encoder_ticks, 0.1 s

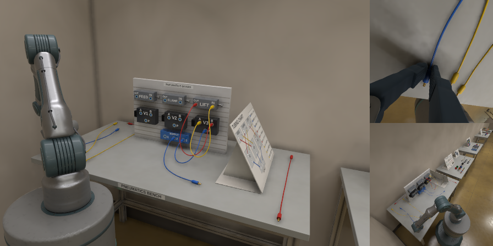R joints -59 32 112 -18 51 -126, 314 357 12, 10 -31 -95, 29 -90 33, 11. Torso joints 75. Base. Camera -523 -722 593, 85 43 -31, 46 -89 3
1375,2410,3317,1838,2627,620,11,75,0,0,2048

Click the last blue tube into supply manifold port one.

1367,2364,3328,1851,2659,611,7,75,0,0,2048
